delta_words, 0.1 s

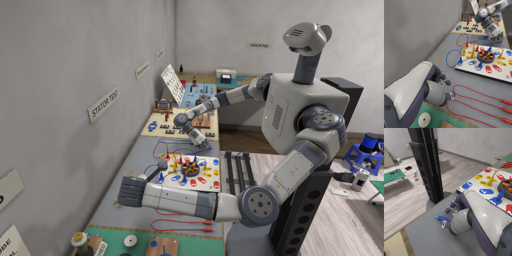R 116 710 1085, 55 79 28, 45 0 -89, 7, tips 15 31 124, 15 63 126, 7 43 74, -10 40 66, -22 39 59. L -112 587 571, 41 87 29, 58 0 -82, 8, tips 15 -30 125, 15 -63 125, 6 -43 74, -10 -40 66, -22 -39 60. Base. Camera 744, 2 48 88, 100 -3 0

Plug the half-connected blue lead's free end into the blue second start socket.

R right 8 down 17 away 4t500500500i500500499m500500500l500500499 L right 0 open 1t501500500i500499500m500500500r500499500l501500500 B500500500
